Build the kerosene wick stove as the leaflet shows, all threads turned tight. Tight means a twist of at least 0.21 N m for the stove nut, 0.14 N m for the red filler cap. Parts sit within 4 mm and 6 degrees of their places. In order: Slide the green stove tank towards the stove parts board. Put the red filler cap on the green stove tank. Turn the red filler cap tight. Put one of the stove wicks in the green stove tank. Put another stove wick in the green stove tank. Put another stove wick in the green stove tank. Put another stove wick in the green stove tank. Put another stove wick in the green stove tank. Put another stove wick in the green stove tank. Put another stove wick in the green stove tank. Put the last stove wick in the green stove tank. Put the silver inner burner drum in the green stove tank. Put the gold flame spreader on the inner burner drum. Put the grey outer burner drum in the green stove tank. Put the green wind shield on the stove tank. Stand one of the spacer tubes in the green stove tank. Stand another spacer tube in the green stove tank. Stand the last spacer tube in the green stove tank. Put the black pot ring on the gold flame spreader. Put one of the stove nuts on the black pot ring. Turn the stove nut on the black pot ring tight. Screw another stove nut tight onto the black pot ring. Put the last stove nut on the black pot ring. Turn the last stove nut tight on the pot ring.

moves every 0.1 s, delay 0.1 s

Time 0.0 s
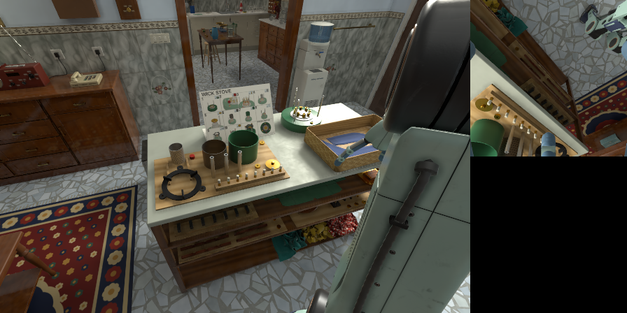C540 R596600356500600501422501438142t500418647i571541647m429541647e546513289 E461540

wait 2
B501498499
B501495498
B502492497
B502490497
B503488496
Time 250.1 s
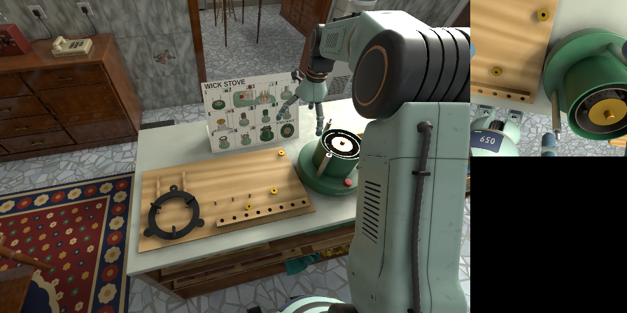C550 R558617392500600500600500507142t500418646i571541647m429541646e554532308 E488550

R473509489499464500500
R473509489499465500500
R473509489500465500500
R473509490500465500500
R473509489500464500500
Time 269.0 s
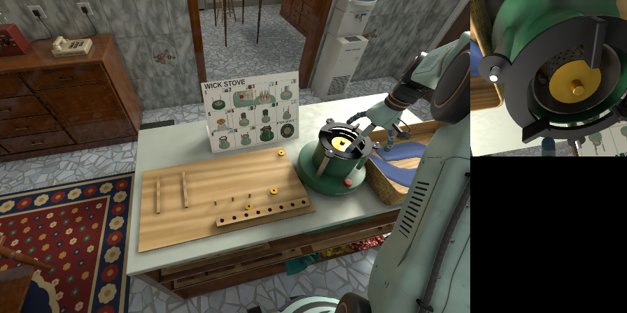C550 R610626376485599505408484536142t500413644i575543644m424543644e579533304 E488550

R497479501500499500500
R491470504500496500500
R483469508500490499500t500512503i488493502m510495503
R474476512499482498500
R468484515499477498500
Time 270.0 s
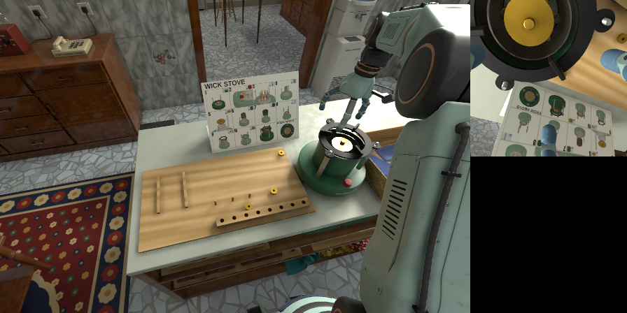C550 R584609388492600497404491473111t500432647i552530646m446531647e566532308 E488550

R465509515501474498500t500508500i489494500m510494500
R466512515502474498500t500508500i489494500m510494500
R466520515502475498500t500509500i490494500m510494500
R468531514502476498500t500509500i490494500m510494500
R472542512502479499500t500510500i490494500m510494500
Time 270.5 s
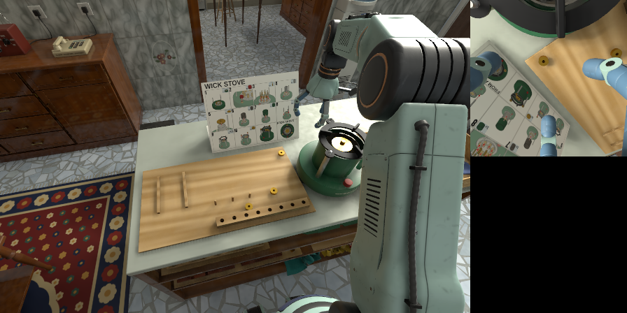C550 R566619396498600497428497431079t500445647i536521647m461523647e558538314 E488550

R478551509502484499500t500510500i490494500m510494500
R482557508502487499500t500510500i490494500m510494500
R483560507502488500500t500512500i496498500m510494500
R485557506501491500500t500512500i496498500m504498500
R488550505t500513500m504498500
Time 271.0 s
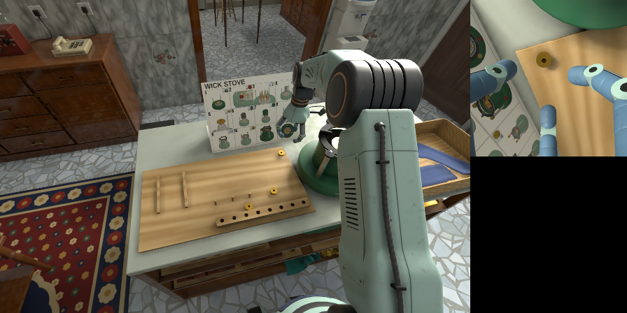C550 R556649400500600499447499415049t500461647i526515647m474515647e553550323 E488550

R491538504501499500500t500504500
R495525502t500508498i488493496m513493496
R498514500t500505500i499499500m501499500
R500505500t500510497i491495496m509495496
Rt500502501i505503502m495503502
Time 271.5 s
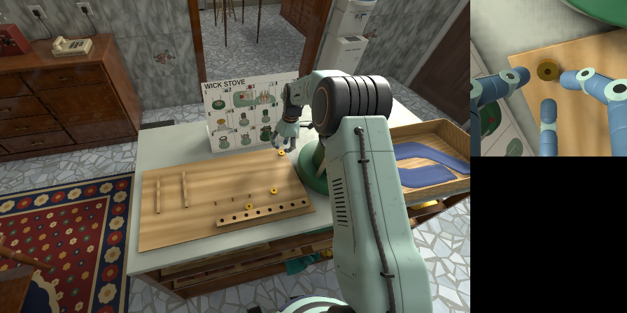C550 R553662402500600500448500414032t500473646i519511645m481511645e552556327 E488550

hold
hold
R500505500t500499500
R500511500
R500516500
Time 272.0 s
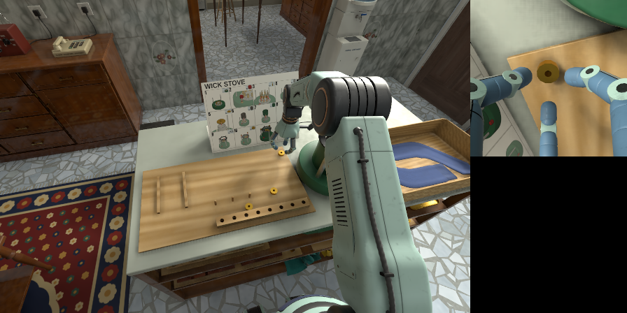C550 R553664402500600500448500415038t500473647i523513647m477514647e552557327 E488550

R500518500t500504500i497498500m504498500
R500516500t500504499i495497498m505497498
R500510500t500504500i496497500m504497500
R500505500t500504500i496498500m504497500
Ri497498501m503498501
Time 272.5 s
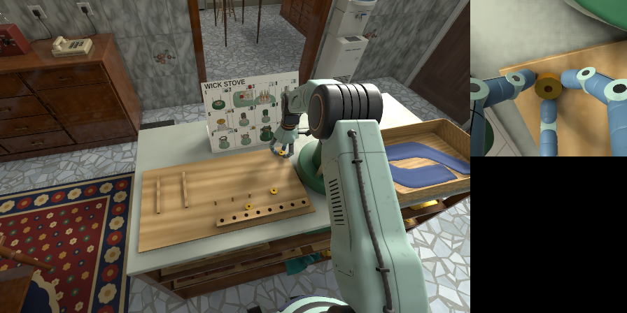C550 R553671402500600500448500415028t500477646i519511646m481511647e552561329 E488550

Rt500504500i496498500m504498500
Rt500505500i496498500m505497500
Rt500502500i497498499m503498499
Rt500506497i492495495m509495495
Rt500510495i486492492m514492492
R500499500t500512494i485491491m516491491
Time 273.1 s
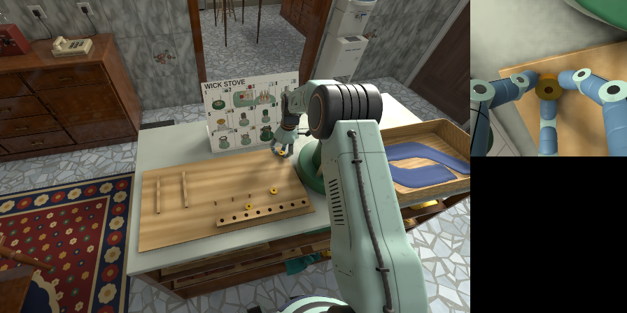C550 R553671402500600500448500415022t500480646i516509646m484509647e552561329 E488550

R500491500m515492492
R501480501500501500500t500511495i486492493
R503467502500504500500
R505456503500509500500
R507452504500519500500
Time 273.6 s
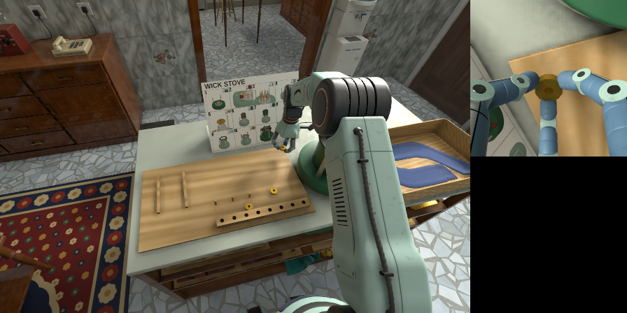C550 R554661402500600500444500417021t500481646i516509646m484509646e552557327 E488550

R509455504500528500500
R510463505500533500500
R510472505500535499500
R510481505500536499500
R510485504500536500500
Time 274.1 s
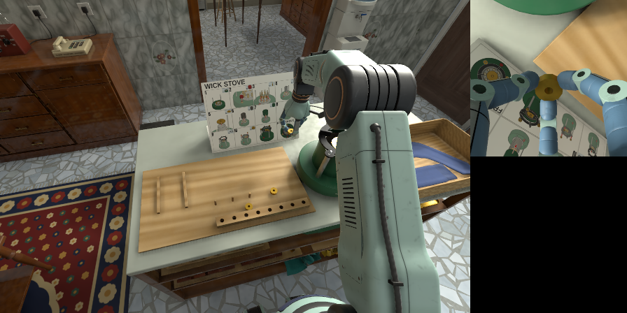C550 R559640405500600500409501460021t500481646i516509646m484509646e554549323 E488550

R510488504500536500500
R510489504500536500500
R510490503500536500500
R510490503500536500500i485493493
R510490503500536500500
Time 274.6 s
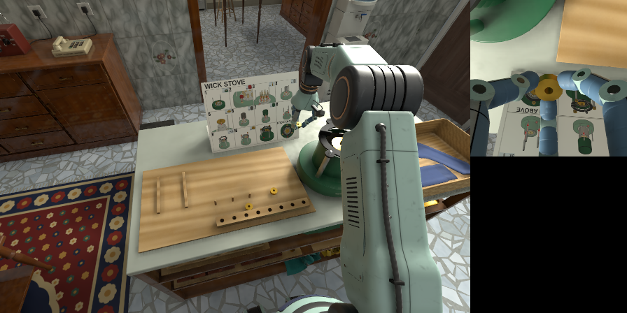C550 R565633407500600500406500533021t500481646i516509646m484509646e557550323 E488550

R510490503500535500500
R511490502500536500500
R511490502500536499500
R510491502500536499500
R510491502500536500500
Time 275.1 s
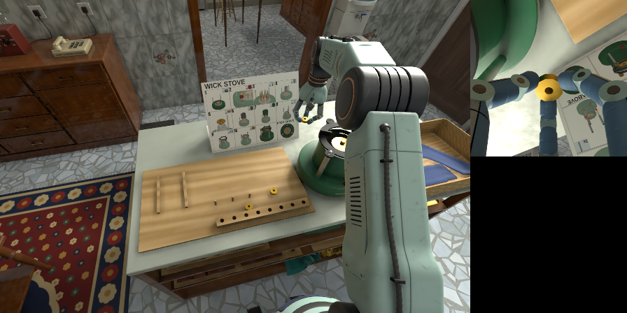C550 R571628408500600500447500585021t500481646i516509646m484509646e560551323 E488550

R511491501500536500500
R511491501500535500500
R510491500500536500500
R510491500500536500500
R511491500500536499500
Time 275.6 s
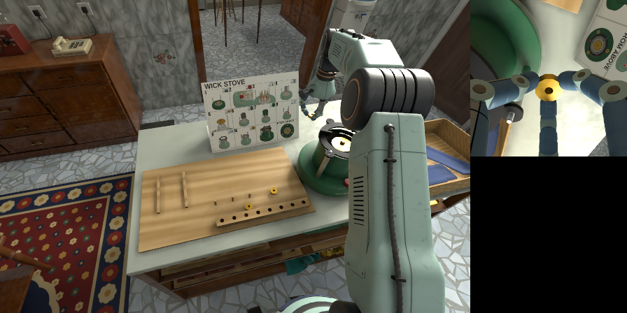C550 R576624408500600500505500600021t500481646i516509646m484509646e562551323 E488550

R511491500500536499500
R511491499500536500500
R511492499500536500500
R511494499500536499500
R510496498500536499500
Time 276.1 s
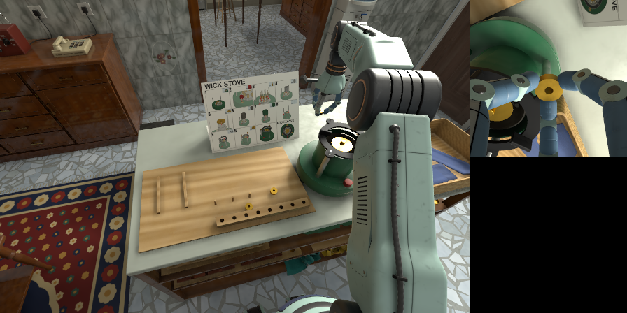C550 R582619408500600500567500574021t500481646i516509646m484509646e565552323 E488550

R510497498501536500500
R511499498501536500500
R511501498500536500500
R511501498500536500500
R511501497500534499500
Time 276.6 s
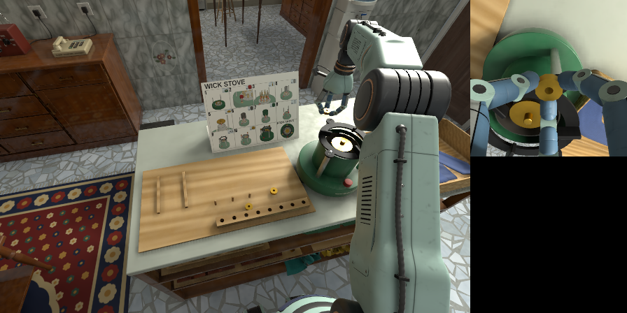C550 R588618407500600500600500509021t500481646i516509646m484509646e569551322 E488550

R511501496500531499500
R511501496500523500500
R510501497500514500500
R506501498500506500500
hold
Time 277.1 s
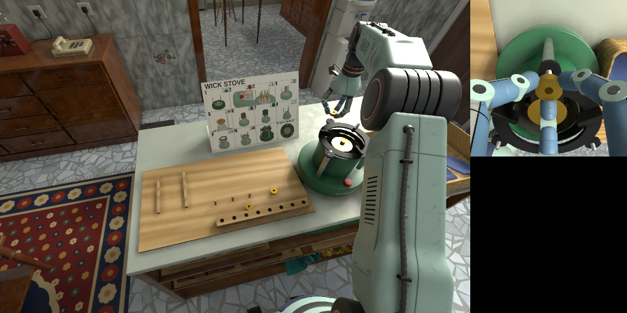C550 R593619405500600500596500472021t500481646i516509646m484509646e571551322 E488550

hold
hold
hold
R499501500
R498503499
R499504499
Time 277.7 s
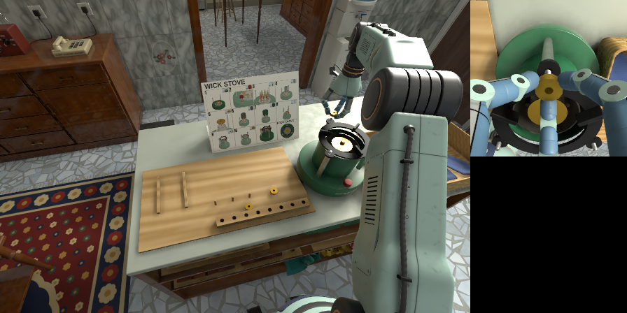C550 R593619405500600500596500472021t500481646i516509646m484509646e571551322 E488550

R500505500
R500506500
R500506500
R500505500
R500505500
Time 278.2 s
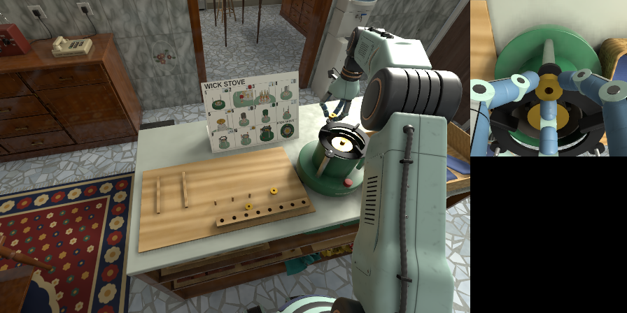C550 R593622405500600500596500472021t500481646i516509646m484509646e571551322 E488550

R500506500
R500506500
R500504500
R500500500
hold
hold
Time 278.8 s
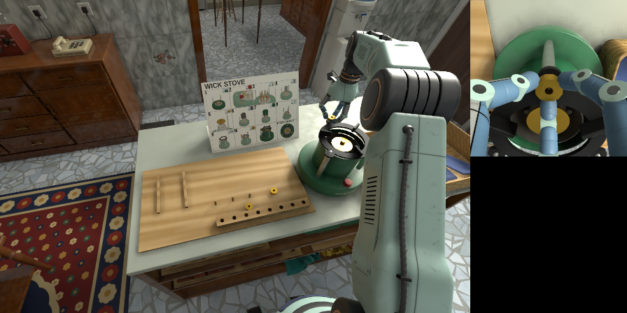C550 R593624405500600500596500472021t500481646i516510646m484509646e571551322 E488550

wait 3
R500500500500525500500
R500500500500549500500
R500500500500557500500
R500500500500558499500
R500500500500558499500
